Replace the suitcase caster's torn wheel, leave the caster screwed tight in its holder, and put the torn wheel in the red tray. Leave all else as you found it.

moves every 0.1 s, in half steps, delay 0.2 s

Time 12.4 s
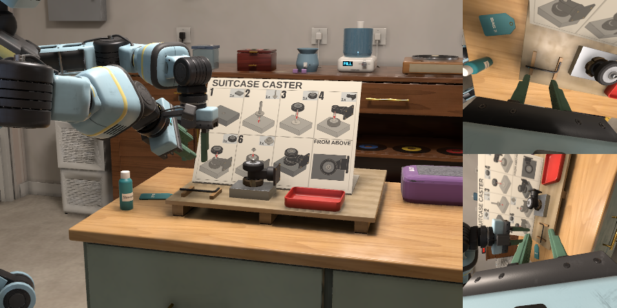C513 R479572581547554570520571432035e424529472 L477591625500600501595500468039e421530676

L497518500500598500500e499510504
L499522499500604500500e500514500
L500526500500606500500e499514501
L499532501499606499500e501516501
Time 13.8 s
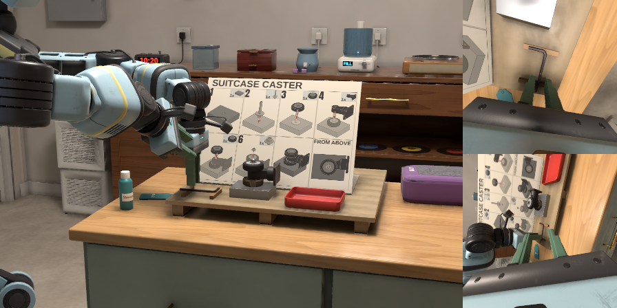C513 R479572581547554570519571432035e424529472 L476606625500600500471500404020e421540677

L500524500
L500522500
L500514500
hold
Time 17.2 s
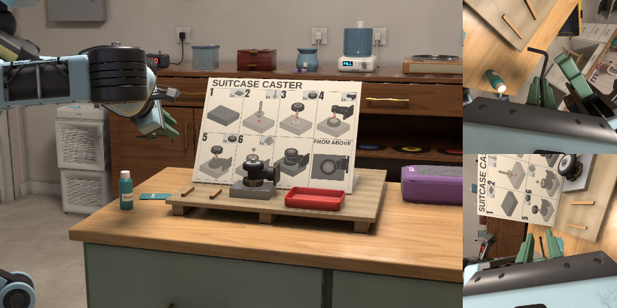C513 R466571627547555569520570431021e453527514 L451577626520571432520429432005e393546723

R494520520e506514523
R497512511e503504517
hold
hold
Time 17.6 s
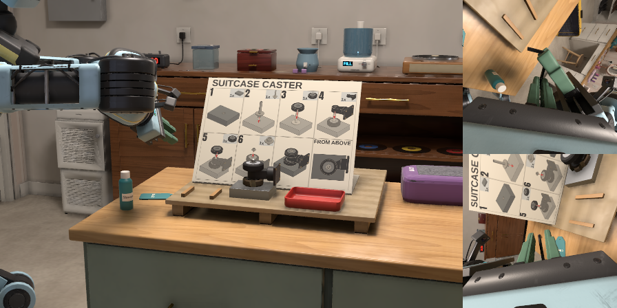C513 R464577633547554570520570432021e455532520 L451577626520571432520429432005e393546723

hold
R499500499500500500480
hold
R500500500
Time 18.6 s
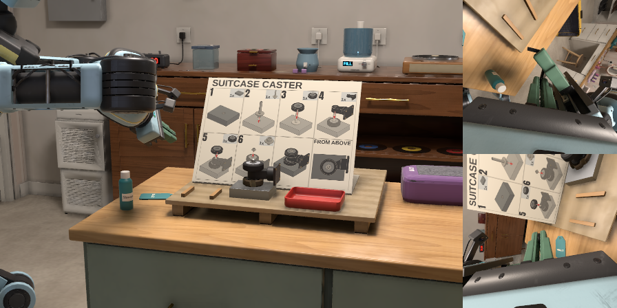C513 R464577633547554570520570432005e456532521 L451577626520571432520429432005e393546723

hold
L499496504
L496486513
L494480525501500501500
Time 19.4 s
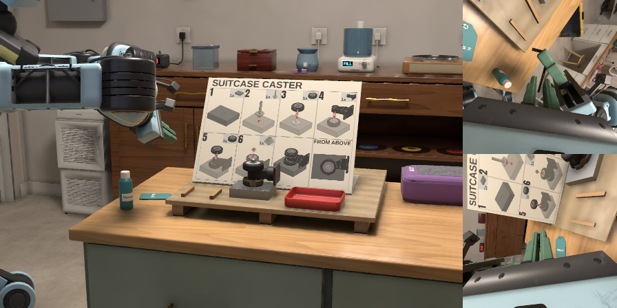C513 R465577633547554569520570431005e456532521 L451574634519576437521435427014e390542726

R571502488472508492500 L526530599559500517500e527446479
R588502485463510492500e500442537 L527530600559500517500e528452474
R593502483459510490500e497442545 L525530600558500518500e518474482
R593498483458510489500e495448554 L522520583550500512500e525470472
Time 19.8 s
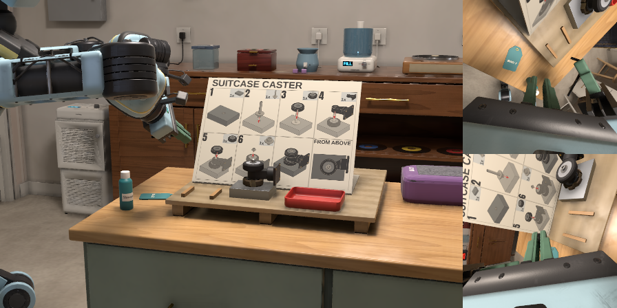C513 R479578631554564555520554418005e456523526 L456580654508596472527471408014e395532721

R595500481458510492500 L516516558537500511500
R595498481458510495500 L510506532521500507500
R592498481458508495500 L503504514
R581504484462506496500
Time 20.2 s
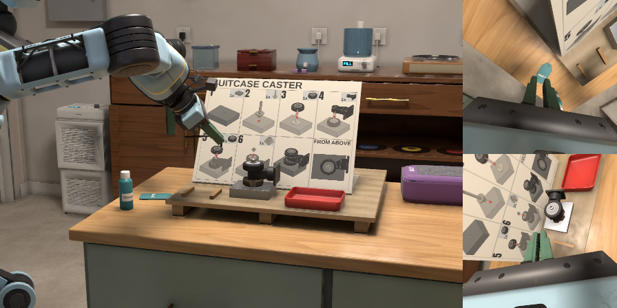C513 R497578628561573532516528405005e455516535 L460583667500600498528498404014e399528717

R562510488470506496500e496502555 L500500500501500499500
R540518491480504497500
R518524496490502499500
R506522497
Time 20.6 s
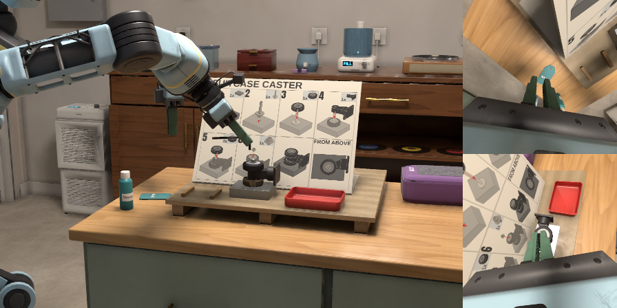C513 R513580625564577509512501401005e454515550 L460583668500600500528500404014e400528716

hold
R500502500
hold
hold
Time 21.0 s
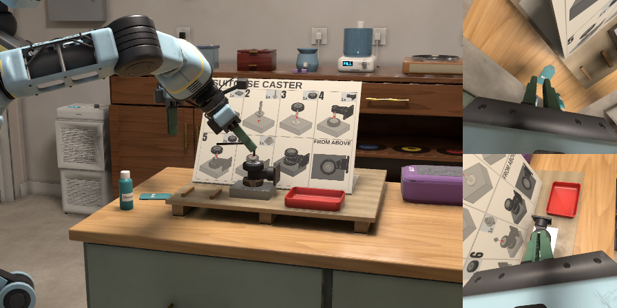C513 R514582624564577507512500401005e455517551 L460583668500600500528500404014e400528716

R499502504
R496506507
R496510507
R497512503500498500500
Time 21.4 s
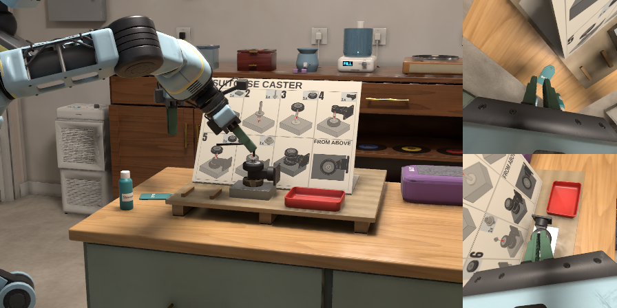C513 R514583625564577508512500401005e455517551 L460583668500600500528500404014e400528717

R499512501
R500510500
R500510500
hold
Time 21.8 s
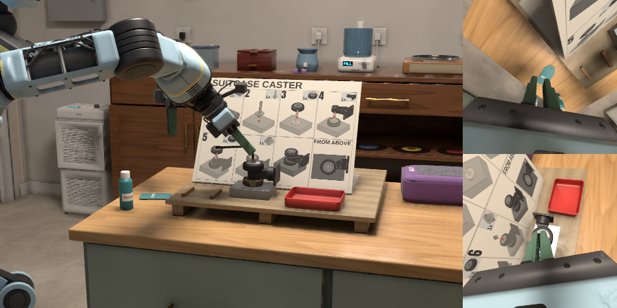C513 R513585625564576508512500401005e455518552 L460583668500600500528500404014e400528716

L501502501
hold
R499510499
R497508497
R496508496
R499508501
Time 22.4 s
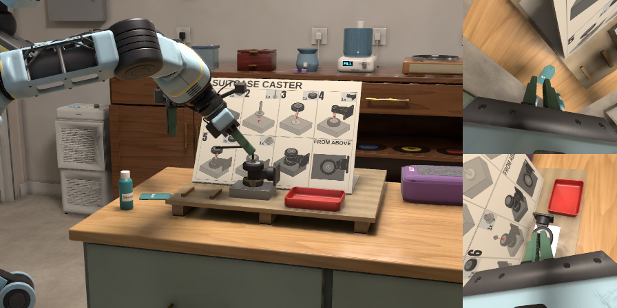C513 R513585625564576508512500401005e455518552 L460583668500600500528500404014e400528717

R503508506
R504508501
R506508494
R499508493
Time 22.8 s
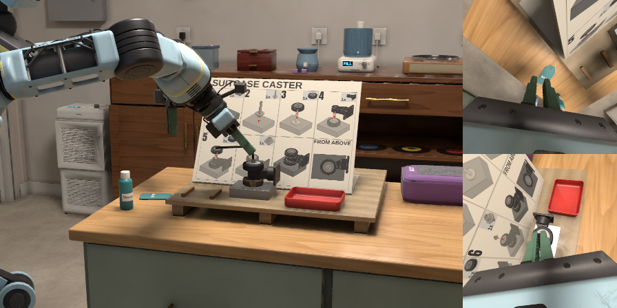C513 R513585626564576508512500401005e455519552 L460583668500600500528500404014e400528717

R491508494
R493504501
R497502509
R504502504
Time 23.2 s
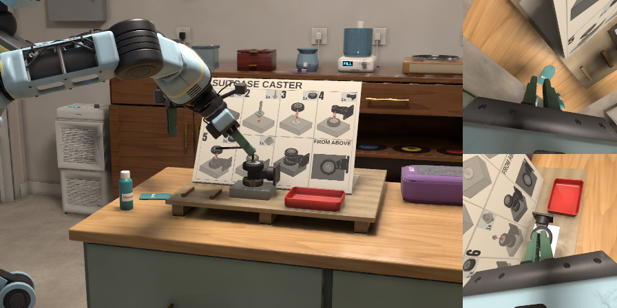C513 R513586625564576508513500401005e455518551 L460583668500600500528500404014e400528717

R508502497
hold
R499500501
hold
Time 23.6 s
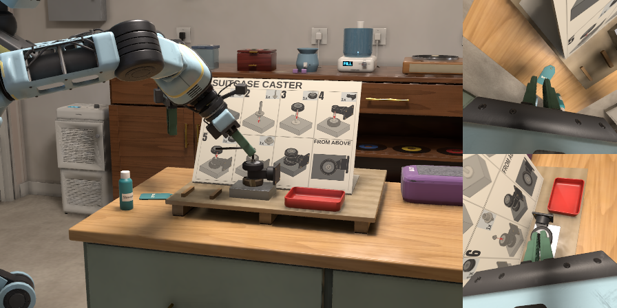C513 R514586625564577508513500401005e455519551 L460583668500600500528500404014e400528717

R499500501
hold
hold
R500508500500476500500
R499512499500452500500e507502448
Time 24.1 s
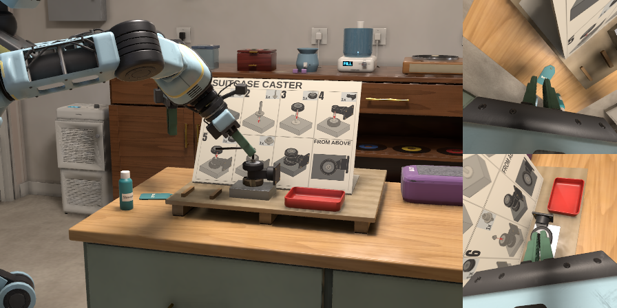C513 R513586625564577508512500401005e455519552 L460583668500600500528500404014e400528717

R497514497501442501500e507504442
R497514500500444503500e503504446
R497514500500464503500
hold
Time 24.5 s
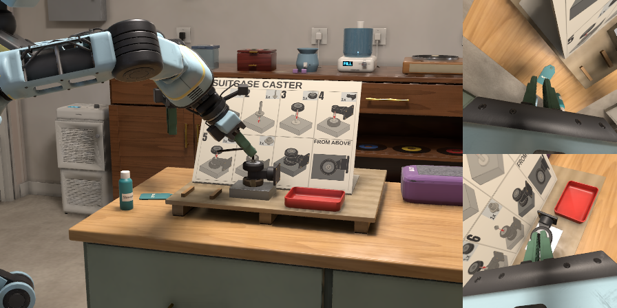C513 R513586625560576525539500408005e456519543 L460583668500600500528500404014e400527716

hold
hold
R499514501499478501500
R500514500499458501500
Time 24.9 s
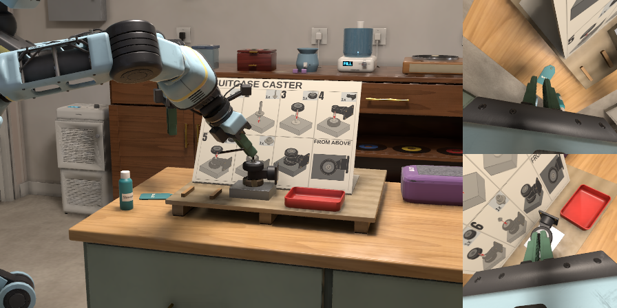C513 R513586625556576534552500414005e456519539 L460583668500600500528500404014e400528717

R500514500500450503500
R500514500499448501500
R500514500500448500500
R500516500500450500500
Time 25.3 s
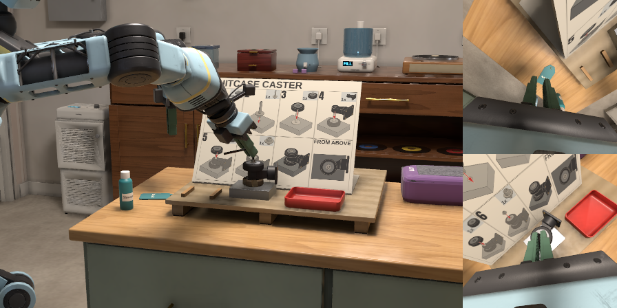C513 R514586625546576545569500428005e456521534 L460583668500600500528500404014e400528717

R500516500499452501500
R500516500499452501500
R500516500497452500500
R500516500497456500500
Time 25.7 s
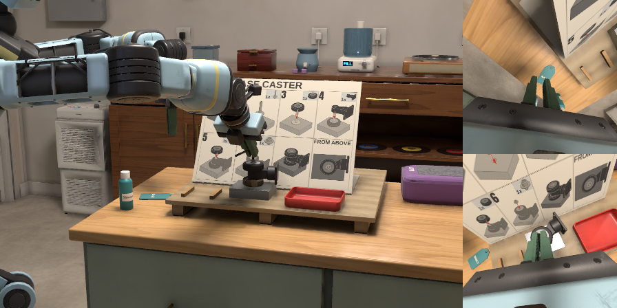C513 R514585625527576559591500458005e457529529 L460583668500600500528500404014e400528717

R500516500499474501500
R500516500499490501500
hold
R500516500497500500500
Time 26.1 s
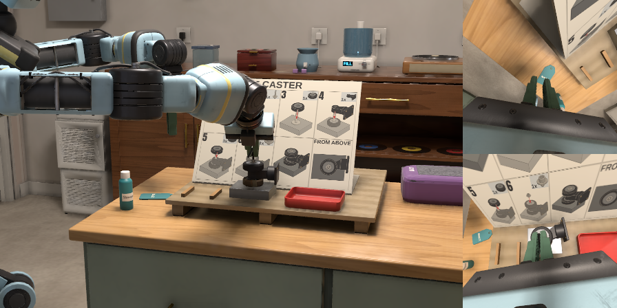C513 R514585625509576565599500485005e457537532 L460583668500600500528500404014e400528717

hold
hold
R500514500496516501500
R500512500496532501500
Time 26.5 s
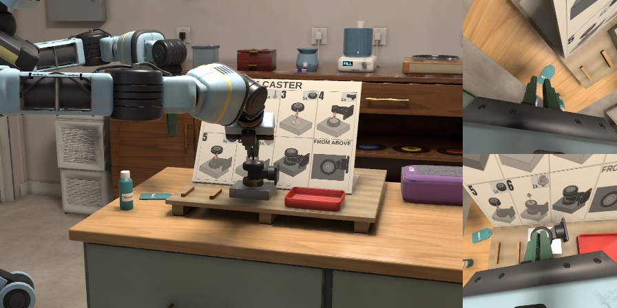C513 R514585625509576565599500486005e457537532 L460583668500600500528500404014e400528717

R500510500499536501500
R500510500499534501500e499464499
R500502500499522501500
R501494501
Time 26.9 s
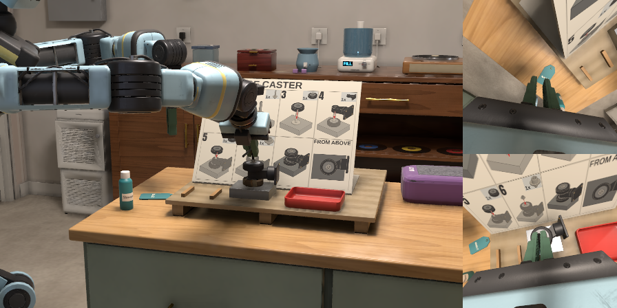C513 R514585625521576561595500468005e457533530 L460583668500600500528500404014e400528717

R501488501
R501482501
R501486501
hold
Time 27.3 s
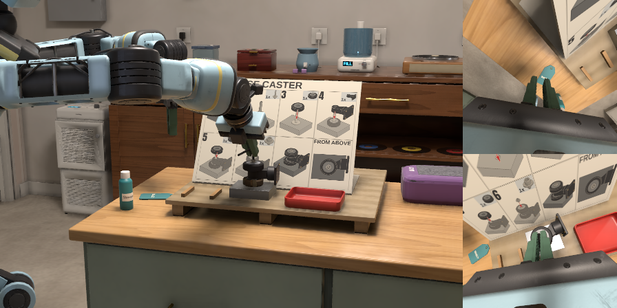C513 R514585625526577558591500459005e457529530 L460583668500600500528500404014e400528717

R500500500
hold
R499498499
R499488499
R494476500
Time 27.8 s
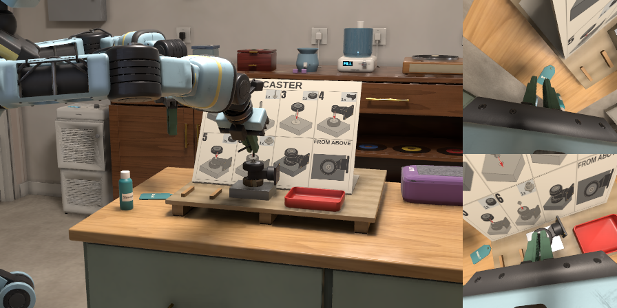C513 R514583625526577559591500459005e457528530 L460583668500600500528500404014e400528716

R476474499
R455478497
R431482496
R414486496e486456466
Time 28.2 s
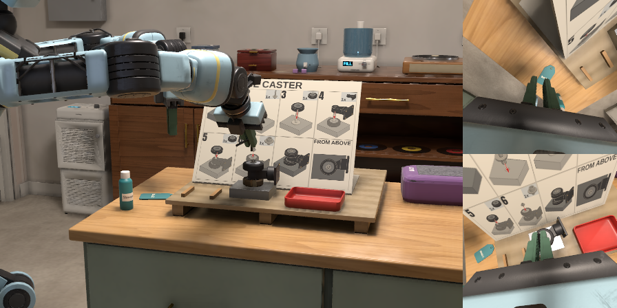C513 R512579625526577559591500459005e456525528 L460583668500600500528500404014e400528717

R404488495e484454470
R402486493e483460469
R404488495e484466473
R404486495e486470480
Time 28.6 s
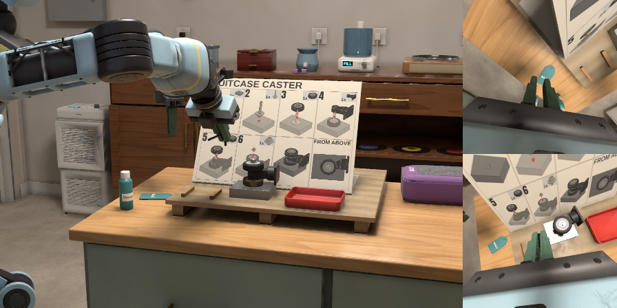C513 R494575624527576559591499459005e453516521 L460583668500600500528500404014e400528717

R405488496e489476486
R414490496e490478490
R436490496
R458496497
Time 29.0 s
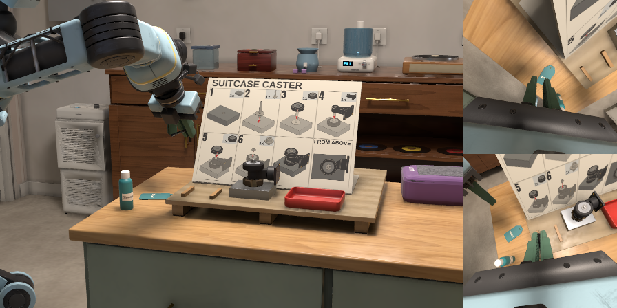C513 R473573623527577559591499459005e450510517 L460583668500600500528500404014e400528717

R480498500
hold
hold
hold
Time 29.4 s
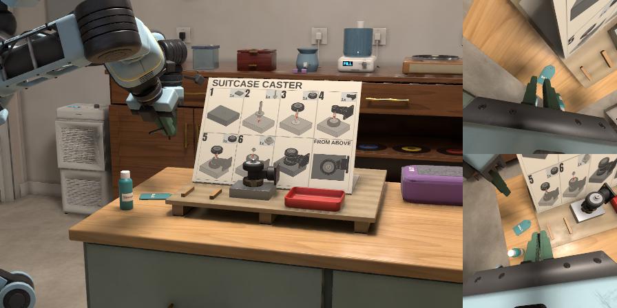C513 R463572622526577558591500459005e449508516 L460583668500600500528500404014e400528717

B500500498
B500500490
B500500479
B500500469
